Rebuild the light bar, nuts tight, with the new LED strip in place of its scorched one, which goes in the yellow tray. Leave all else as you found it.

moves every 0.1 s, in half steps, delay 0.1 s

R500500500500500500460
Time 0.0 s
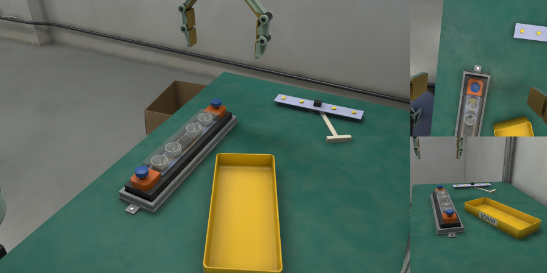C535 R509595479500600500587500451176e435421455

R496498495500514500460
R490496486500538500460
R486496481500558500500
R489498484500570500460
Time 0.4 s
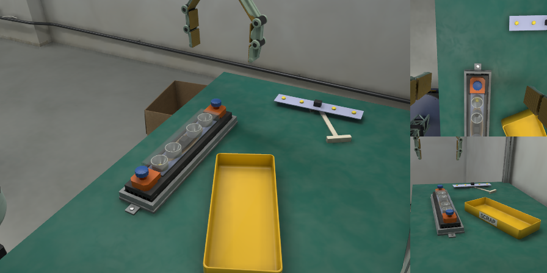C535 R507594477500600500576500435159e434421454

R492500488500576500460
R493500489500578500460
R493500489501578502460
R493502489501578502460
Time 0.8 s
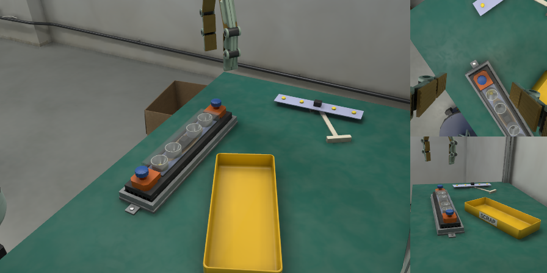C535 R505594474500600500520500402108e433419451

R493506489498578501460
R494508491498578501460
R496510493500578500463
R496510493500576500500
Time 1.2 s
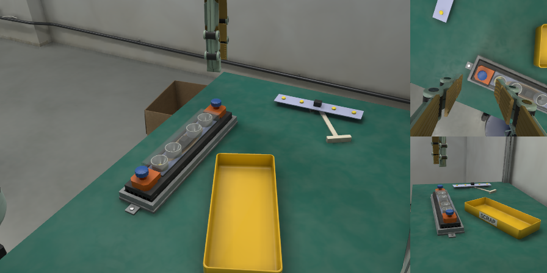C535 R504596472500600500460500408050e433419451

R495510495500576500500
R497512497500578500500
R499512496500578500500
R497512497500578500500
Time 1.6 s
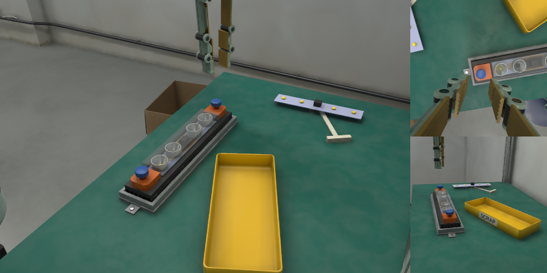C535 R503598471500600500416500446042e434420451

R497512497500578500500
R499512496500578500500
R499512498500578500500
R499512498500578500500
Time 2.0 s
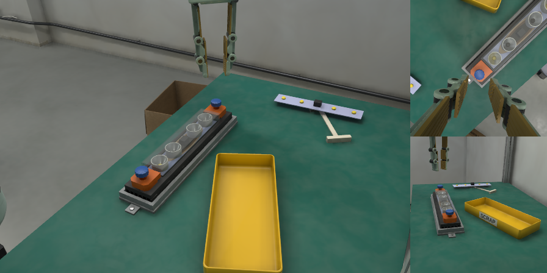C535 R503601470500600500400500503042e436421451

R499512498500578500500
R499512498500578500500
R498514501500578500500
R498516501500578500500
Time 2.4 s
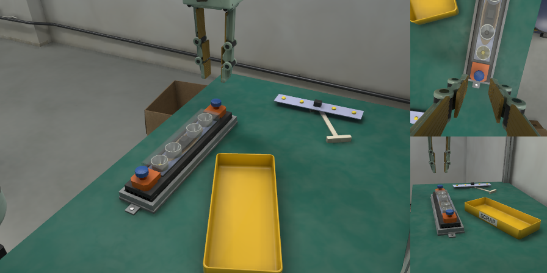C535 R503604470500600500419500559042e437423451

R500518500500568500500
R499520498499550498500
R500516500499528498500
R498506501500510500500
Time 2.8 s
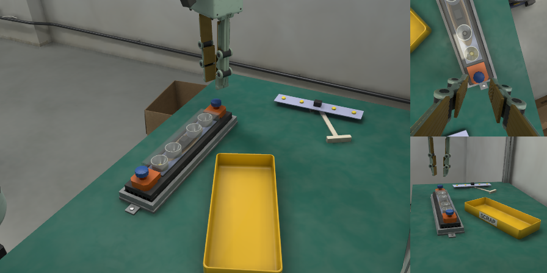C535 R503608470500600500448500586042e440425452

R500500500
hold
hold
R500510500
R500524500
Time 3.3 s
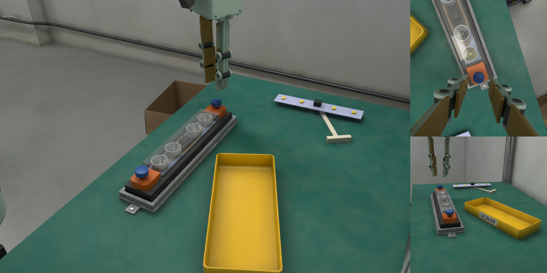C535 R503608470500600500449500586042e440425452

R500540500
R499550498
R499550498
R500542500
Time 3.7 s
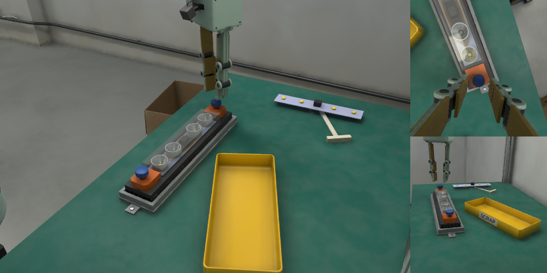C535 R503617470500600500449500586042e446431454

R500524500
R500508500
hold
R500500500500500500474
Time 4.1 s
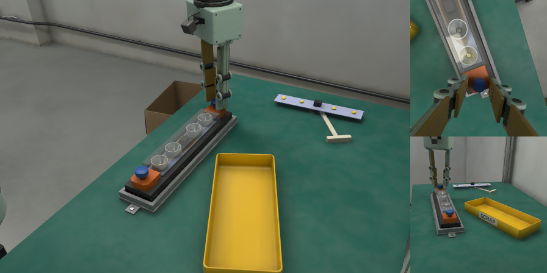C535 R502622470500600500449500586042e448433454

hold
hold
hold
hold
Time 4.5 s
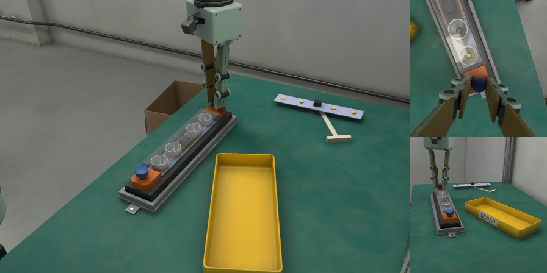C535 R502622470500600500449500586027e448433454

hold
hold
hold
R500500500500466500500
R500500500500432500500
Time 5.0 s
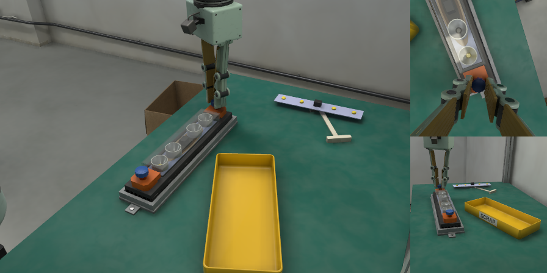C535 R502622470500600500449500586025e448433454

R500500500500420500500
R500500500500422500500
R500500500500422500500
R500500500500420500500
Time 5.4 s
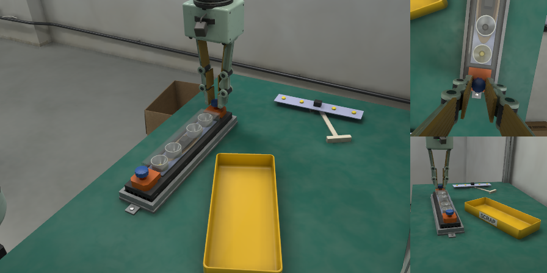C535 R502622470500600500411500546025e448433454

R500500500500420500500
R500500500500420500500
R500500500500420500500
R502500499500420500500
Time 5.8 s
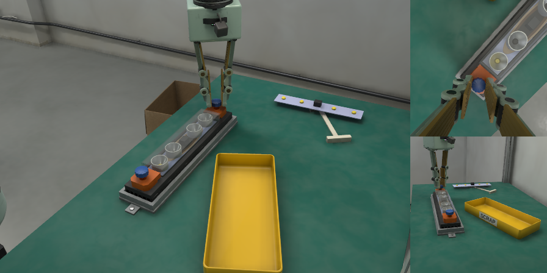C535 R503622470500600500402500479025e448433454

R502500499500422500500
R502500499500422500500
R502500499500420500500
R502500499500420500500
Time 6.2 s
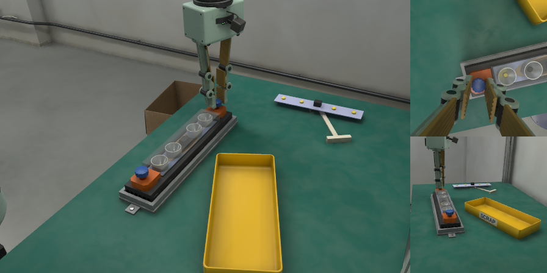C535 R503622470500600500432500427025e448433454

R502500501500422500500
R502500501500420500500
R502500501500420500500
R502500501500420500500
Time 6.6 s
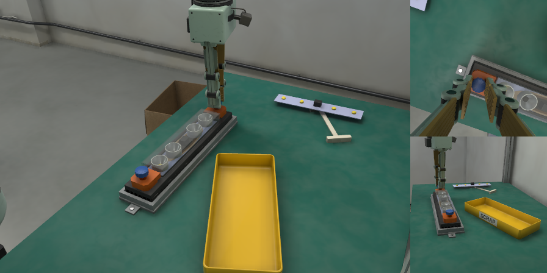C535 R503622470500600500486500401025e448433454

R502500501500422500500
R502500501500422500500
R502500501500420500500
R501500502500420500500
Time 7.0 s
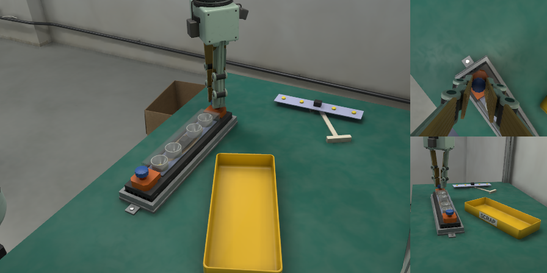C535 R503622470500600500545500411025e448433454

R501500502500420500500
R501500502500420500500
R501500502500422500500
R501500502500422500500
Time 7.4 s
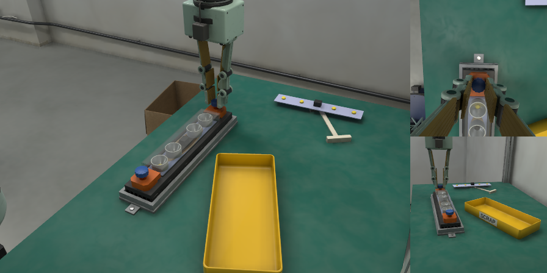C535 R503622470500600500588500453025e448433454

R501500502500420500500
R501500502500420500500
R501500502500422500500
R501500502500420500500
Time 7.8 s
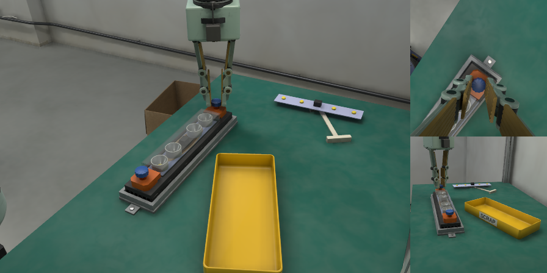C535 R502621470500600500599500511025e448433454

R501500502500420500500
R501500502500422500500
R501500502500422500500
R500500500500420500500
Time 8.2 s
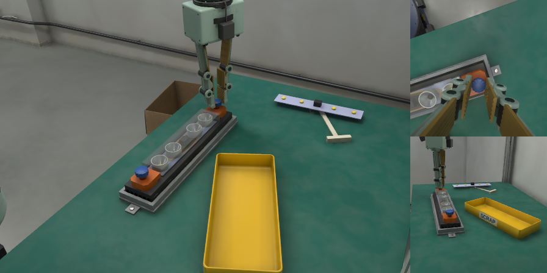C535 R502621470500600500575500566025e448433454

R500500500500420500500
R500500500500420500500
R501500502500420500500
R500500500500432500500
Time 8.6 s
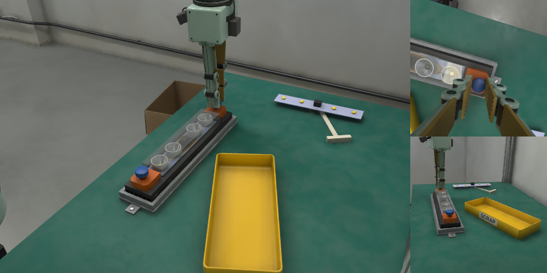C535 R502621470500600500531500595025e448433454

R500500500500462500500
hold
hold
R500500500500500500510
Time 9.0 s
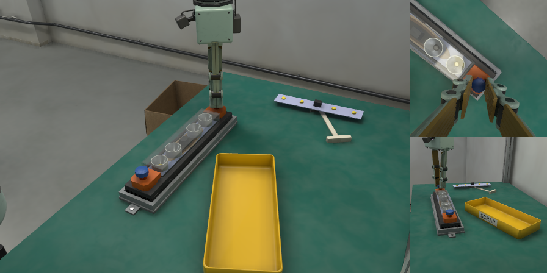C535 R502621470500600500499500600025e448433454

hold
hold
hold
hold
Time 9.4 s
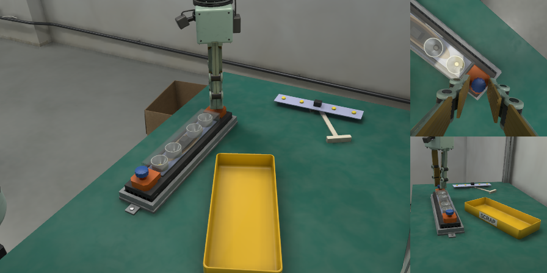C535 R502621470500600500499500600036e448433454

R500500500500524500500
R500500500500558500500
R500500500500578500500
R500500500500582500500
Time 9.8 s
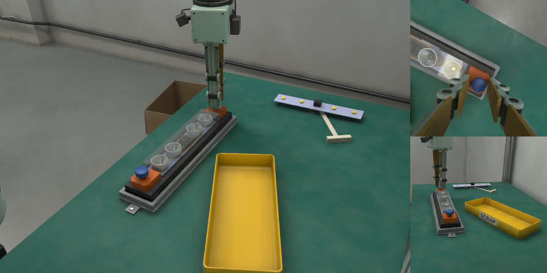C535 R502621470500600500527500596036e448433454

R500500500500580500500
R500500500500580500500
R500500500500580500500
R501500502500580500500
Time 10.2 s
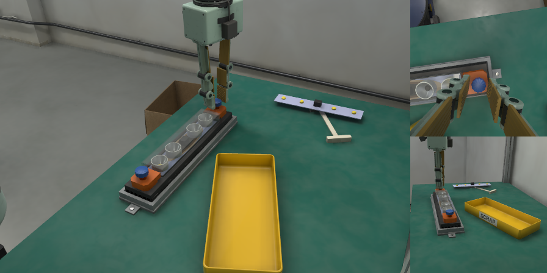C535 R502621470500600500583500556036e448433454

R501500502500580500500
R500500500500580500500
R499500498500580500500
R500500500501580502500
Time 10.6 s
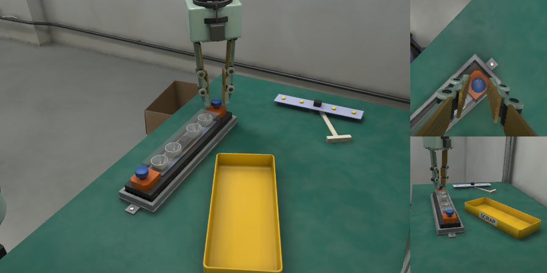C535 R502621470500600500600500498036e448433454

R500500500501580502500
R500500500500582500500
R500500500500582500500
R500500500500580500500
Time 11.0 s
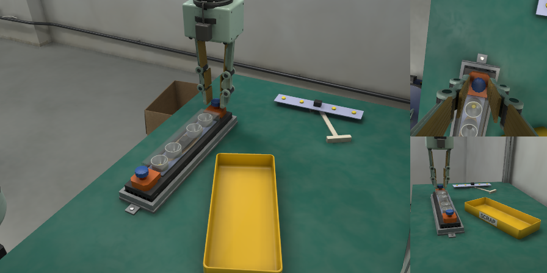C535 R502621470500600500585500447036e448433454

R500500500500580500500
R500500500500580500500
R500500500500580500500
R500500500500580500500
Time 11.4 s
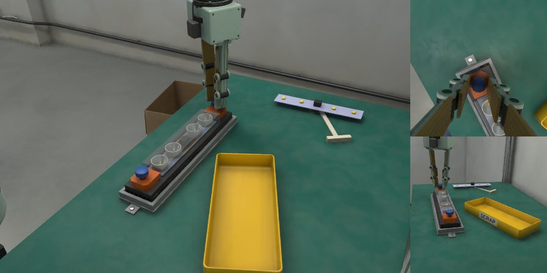C535 R503622470500600500531500405036e448433454

R500500500500580500500
R500500500500580500500
R500500500500580500500
R500500500500580500500
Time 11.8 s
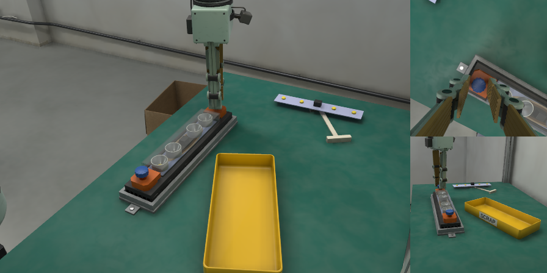C535 R502621470500600500470500405036e448433454

R500500500500580500500
R500500500500580500500
R500500500500580500500
R502500499500580500500
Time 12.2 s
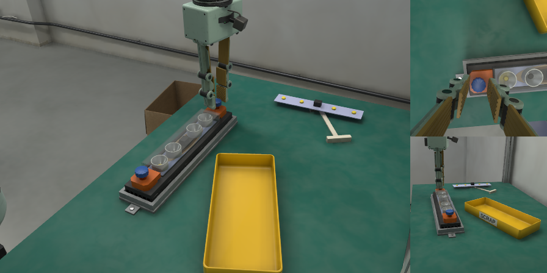C535 R503621470500600500420500439036e448433454

R500500500500580500500
R500500500500580500500
R500500500500580500500
R500500500500580500500
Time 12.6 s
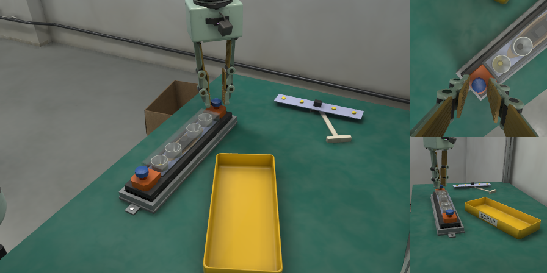C535 R503621470500600500400500497036e448433454

R500500500500568500500
R500500500500536500500
R500500500500510500500
hold
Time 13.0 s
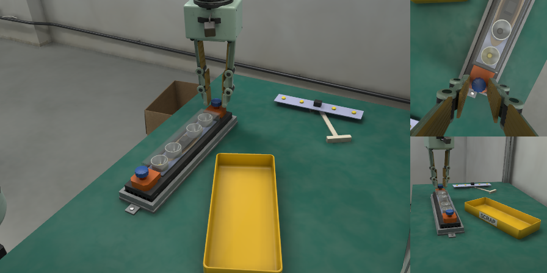C535 R503621470500600500404500528036e448433454

R500500500500498500485
hold
hold
hold
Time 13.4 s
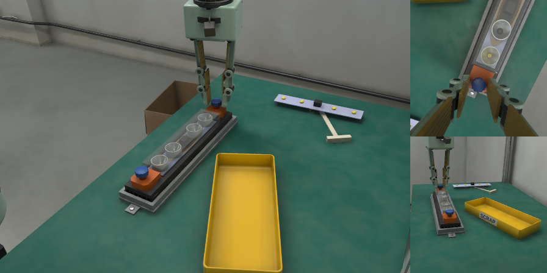C535 R503621470500600500404500528026e448433454

hold
hold
R500500500500488500494
R500500500500456500500
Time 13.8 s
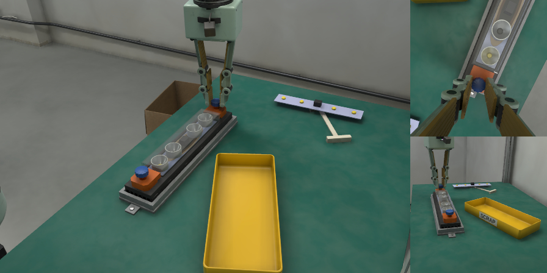C535 R503621470500600500404500526025e448433454

R500500500500430500500
R500500500500420500500
R500500500500420500500
R500500500500420500500
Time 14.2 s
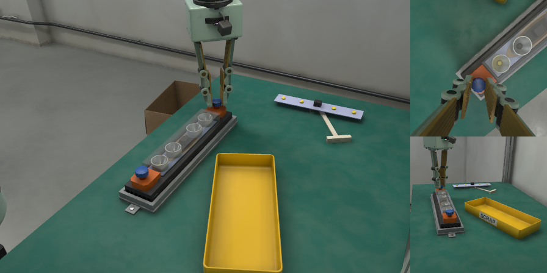C535 R503621470500600500405500468025e448433454

R500500500500420500500
R500500500500420500500
R500500500500418500500
R500500500500418500500
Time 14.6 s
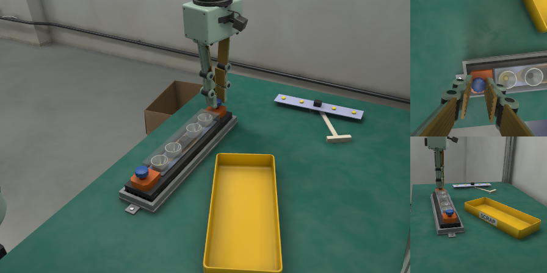C535 R502621470500600500442500419025e448433454

R500500500500420500500
R500500500500420500500
R500500500500420500500
R500500500500420500500
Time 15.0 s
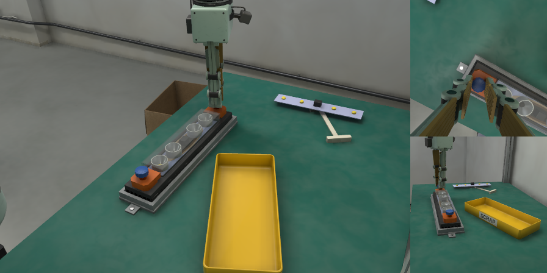C535 R502621470500600500500500400025e448433454

R500500500500420500500
R500500500500420500500
R500500500500420500500
R501500502500420500500
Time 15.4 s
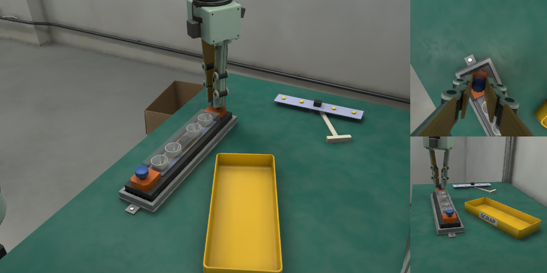C535 R502621470500600500557500418025e448433454

R501500502500418500500
R500500500500418500500
R500500500500420500500
R500500500500420500500
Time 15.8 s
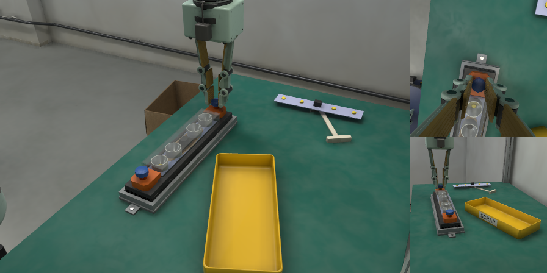C535 R502621470500600500594500467025e448433454

R501500502500420500500
R501500502500420500500
R500500500500420500500
R500500500500418500500
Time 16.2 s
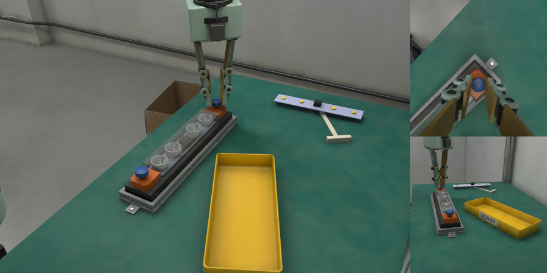C535 R503621470500600500596500527025e448433454

R500500500500420500500
R501500502500420500500
R501500502500420500500
R500500500500420500500
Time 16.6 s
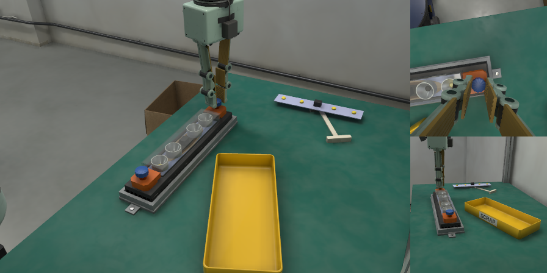C535 R503621470500600500562500578025e448433454

R500500500500420500500
R500500500500418500500
R500500500500422500500
R500500500500450500500
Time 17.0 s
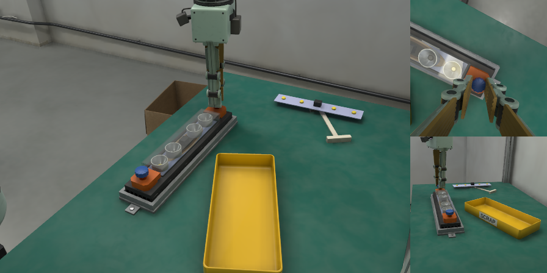C535 R503621470500600500506500600025e448433454

hold
hold
hold
R500500500500500500510
hold
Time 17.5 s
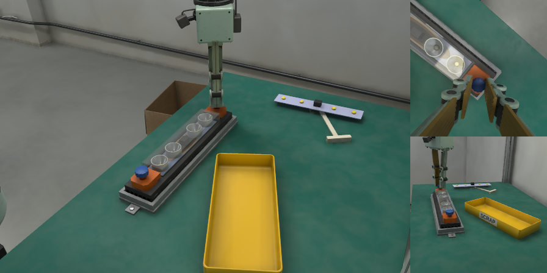C535 R503621470500600500499500600025e448433454

hold
hold
R500500500500516500500
R500500500500548500500
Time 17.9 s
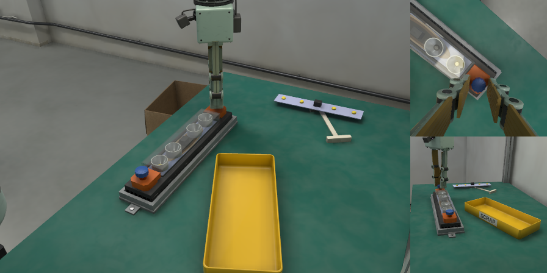C535 R503621470500600500503500600035e448433454

R500500500500572500500
R500500500500580500500
R500500500500580500500
R500500500500580500500
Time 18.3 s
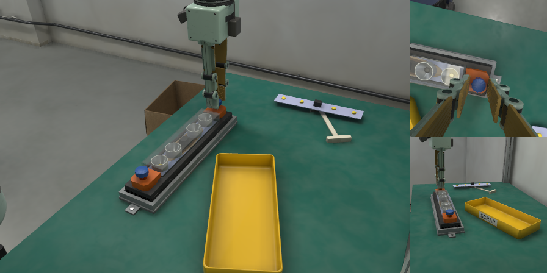C535 R503621470500600500551500586035e448433454

R500500500500582500500
R500500500498582501500
R500500500498580501500
R501500502500580500500
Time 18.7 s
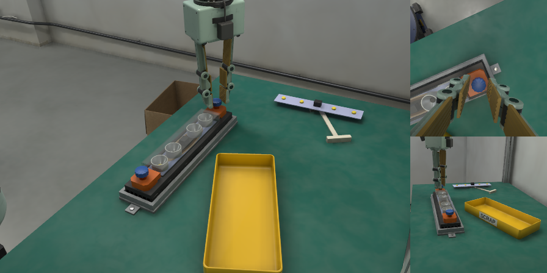C535 R503621470500600500594500533035e448433454

R500500500500580500500
R500500500500580500500
R500500500500580500500
R500500500500580500500
